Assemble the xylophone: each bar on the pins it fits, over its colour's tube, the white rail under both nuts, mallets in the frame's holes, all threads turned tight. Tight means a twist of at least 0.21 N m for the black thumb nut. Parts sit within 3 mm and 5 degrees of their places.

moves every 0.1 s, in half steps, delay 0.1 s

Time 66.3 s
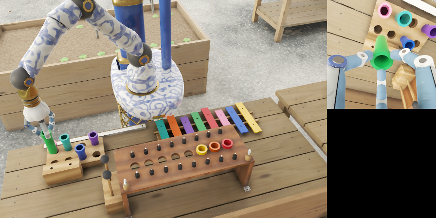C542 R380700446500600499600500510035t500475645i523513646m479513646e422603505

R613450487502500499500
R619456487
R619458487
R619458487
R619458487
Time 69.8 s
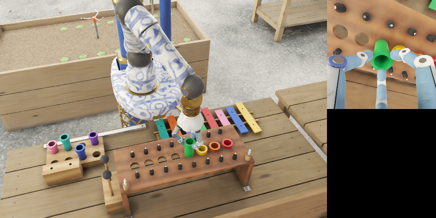C542 R516703430500600500600500510035t500475645i523513646m479513646e467600483

R498558501
R500538500t500511496i485491493m514491494
R500520500t500504499i495497498m505497498
Rt500499500i501500500m499500500
Rt500499500i501501500m499501500
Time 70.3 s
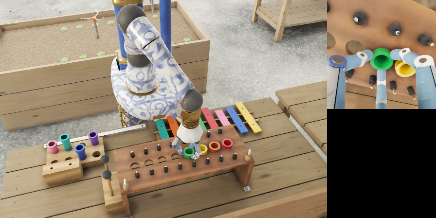C542 R516715430500600500600500510037t500474646i523513646m478513646e469605477

Rt500499500i501501500m499501500
Rt500498500i502501500m498501500
Rt500495500i504502500m495503500
Rt500494500i504503500m495503500
hold
Rm498501501
Ri501500501
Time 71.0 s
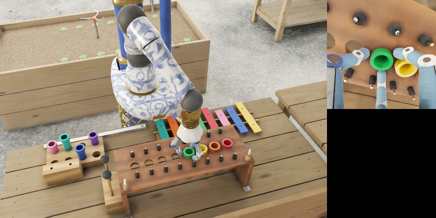C542 R516715430500600500600500510050t500467646i528517646m472516646e469605477

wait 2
R500480500t500500501
R498456501
R493434503
R480426504t500498500i502501500m498501500
R451440513
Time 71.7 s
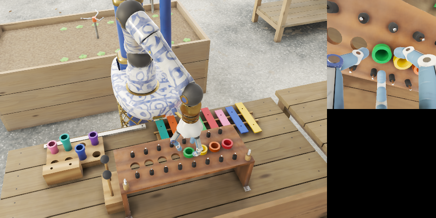C542 R515707431500600500600500510052t500466647i529517647m471517647e467602481

R422462521e463468554
R401486528
R388502530
R385508531
R384508534
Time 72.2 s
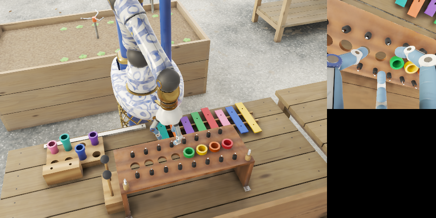C542 R495699436501600500599500510056t500464647i531518647m469518647e459593496

R384508534
R385508531
R385506531
R385506531
R386510533
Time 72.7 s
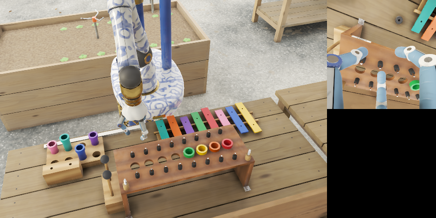C542 R465701445501600500599499510056t500464647i531518647m469518647e456589510

R385512531
R387518530
R389524531
R389532531
R388536530
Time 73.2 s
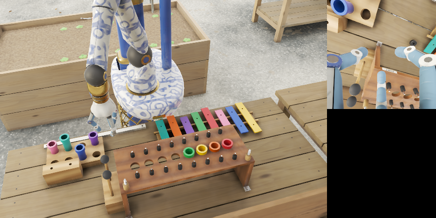C542 R435705453501600500599499510056t500464647i531518647m469518647e450589513

R390538529e435520496
R390538529
R390538529
R390538529
R394536527
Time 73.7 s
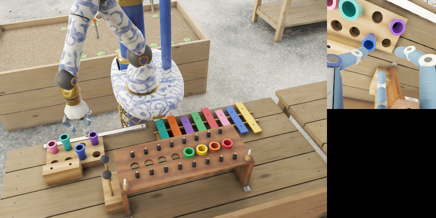C542 R406715461501600500599499510056t500464647i531518647m469518647e433595512

R402534526
R424526521
R448518512
R476508504
hold
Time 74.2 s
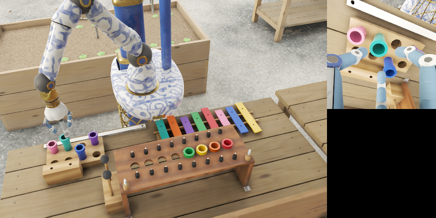C542 R384723468501600500599499510056t500464647i531518647m469518647e419602513

R500500500
hold
R499502498
R501512497
R501524497
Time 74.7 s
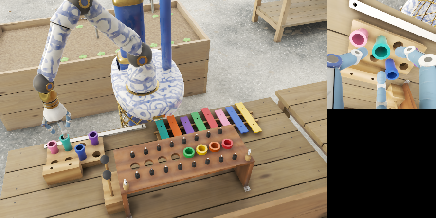C542 R383723468500600500600500510056t500464647i531518647m469518647e419603513

R501532497
R500534500t500503500i497498500m503498500
R500530500t500509500i492496500m508495500
R500524500t500502499i497499499m503498499
Rt500508498i490494497m510494497
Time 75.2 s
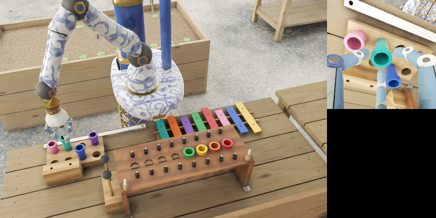C542 R383731467500600500599500510046t500469647i527516647m473515647e415606510

R500504500t500504500i496498500m504498500
Rt500503501
Rt500501500i498499500m502499500
Rt500507497i489493495m511493495
Rt500514494i481489490m519489490
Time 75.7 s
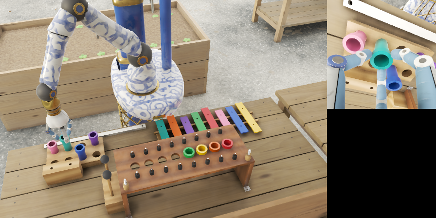C542 R383732467500600500599500510039t500472647i524514647m477513647e414607509

R500496500t500515493i480488489m520489489
R500478500i480489490
R500456500
R500432500
R502416499
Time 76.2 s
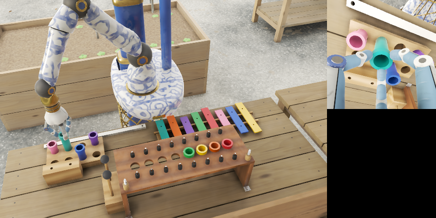C542 R383726467500600500599500510035t500474645i522512645m479512645e416605511

R510410498
R521412493500500500500
R544420485
R568428476
R592442470
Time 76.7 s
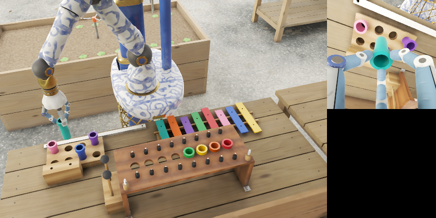C542 R389704465499600500600501510035t500474645i522512645m479512645e430595517

R605452467
R610458462
R610458462501498497500
R611460464
R610460462499498498500
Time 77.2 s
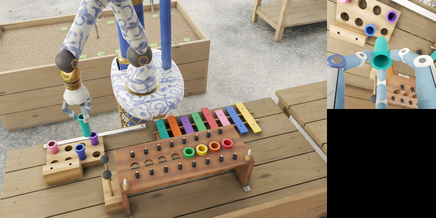C542 R417691456499600500599501511035t500474645i522512645m479512645e449588518

R612460461
R612460461
R612466461
R614472461501498497500
R616480460
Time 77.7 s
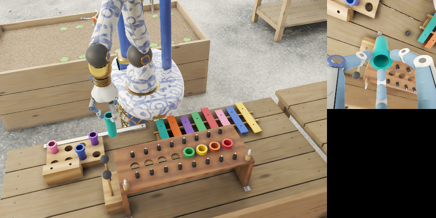C542 R446682446499600500599501511035t500474645i522512645m479512645e461587520

R617486459
R617490459499498498500e479508463
R618492461e474512450
R617490459
R617492459t500514495i480490490m518489491
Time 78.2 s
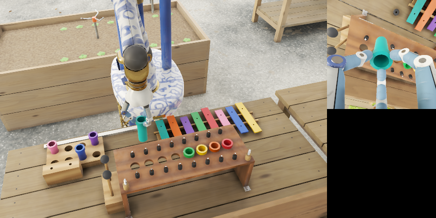C542 R476678436499600501599501513035t500474645i522512645m479512645e458588512

R614496461499498498500
R605506465
R578534474
R547558483
R519562494
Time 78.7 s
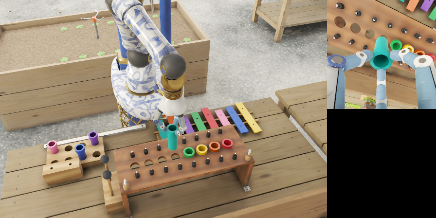C542 R502682427499600501599501514035t500473646i522513645m479512645e458595493

R506548499
R500526500
hold
hold
hold
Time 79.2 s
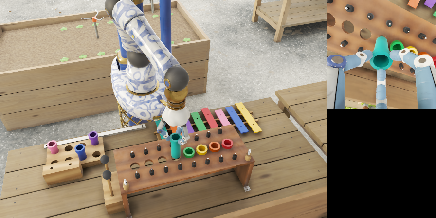C542 R504690427500600500599500514035t500473646i522513645m479512645e458598488

R500500500
hold
R498504501
R498510501
R498518501
R500522500
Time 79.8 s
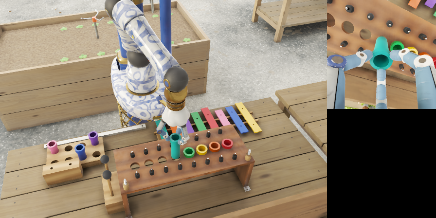C542 R503692427500600500599500514035t500473646i522513645m479512645e458598487

R500538500
R500560500
R500574500
R501576502
R501564502
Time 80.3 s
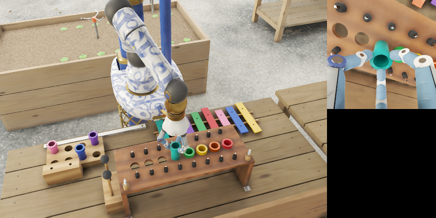C542 R503704427500600501599500514035t500473646i522513645m479512645e458602482

R500546500
R500526500t500507497i490495496m510495496
R500512500t500501500i499500500m501500500
Rt500499500i501500500m499500500
Rt500498500i501501500m499501500
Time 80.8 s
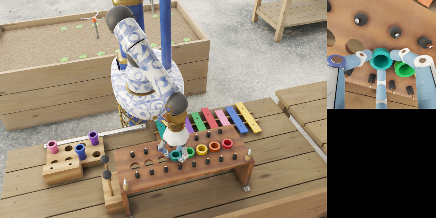C542 R504715427500600500599500514037t500473646i523513646m478512646e459605477

Rt500498500i501501500m499501500
R500500500t500497500i502501500m498501500
Rt500497500i503502500m497502500
Rt500498500
Rt500498500i503502500m496502500
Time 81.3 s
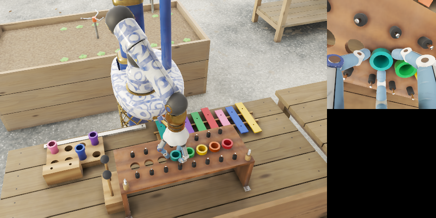C542 R504715427500600500599500514045t500469646i526515646m475514646e459605477

hold
Rt500498501i502501501m497502501
hold
hold
R500478500
R498452501
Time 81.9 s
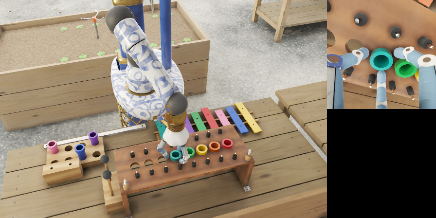C542 R504715427500600500599500514052t500466647i529517647m471517647e459605477

R491430504e485474535
R475424507t500498500i502501500m498501500
R441442515
R410468524
R389492531
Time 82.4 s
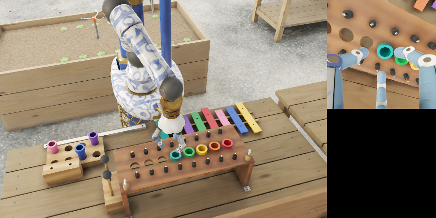C542 R498700428500600500599500514055t500465647i530517647m470517647e455598487

R381504533
R377508533
R377510533
R377510534
R377510534
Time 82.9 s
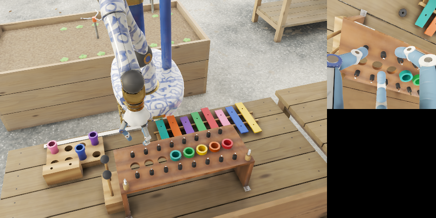C542 R467700437500600500599500514056t500464647i531518647m469518647e449592503

R379510534
R378516532e465502524
R381528533
R385542531
R392558528
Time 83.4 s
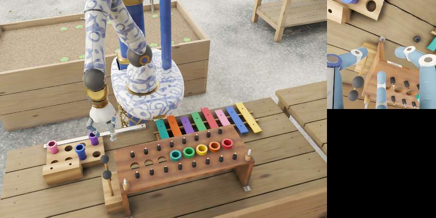C542 R435704446501600500599499514056t500464647i531518647m469518647e441592510

R398568526
R404572525
R410568524
R429552518
R453536512
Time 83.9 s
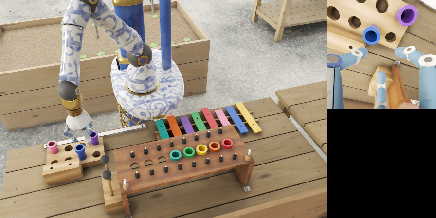C542 R408721453501600500599499514056t500464647i531518647m469518647e423601509

R478518505
hold
hold
hold
R498518496
